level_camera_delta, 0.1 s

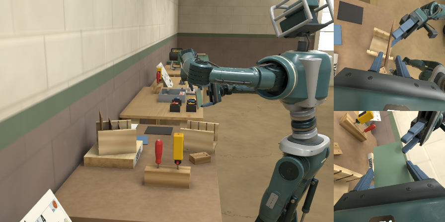R 190 385 1778, -77 10 -62, -17 -98 4, 91. L 154 326 1709, 27 81 52, 96 -17 -23, 36. Base. Camera 680, 0 25 97, 100 -1 0

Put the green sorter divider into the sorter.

R500500500500500500495 L502518512500500500500 B500500500
